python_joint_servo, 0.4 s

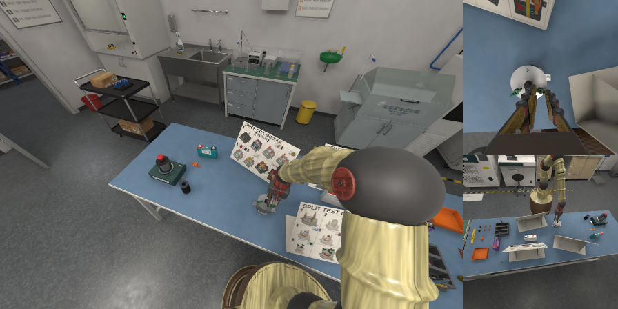R joints -10 0 39 109 0 31 19, 453 76 120, 0 0 -100, -15 -99 0, 19. Torso joints 282. Base. Camera 53 210 922, 65 15 -75, 22 -97 0
arm.servo_j([-0.177, 0.004, 0.689, 1.908, 0.001, 0.533, 0.328])
arm.gripper.move(0.019)
torso.move(0.282)
base.move(0.000, 0.000, 0.000)

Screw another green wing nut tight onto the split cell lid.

arm.servo_j([-0.179, 0.006, 0.689, 1.908, -0.007, 0.531, -0.502])
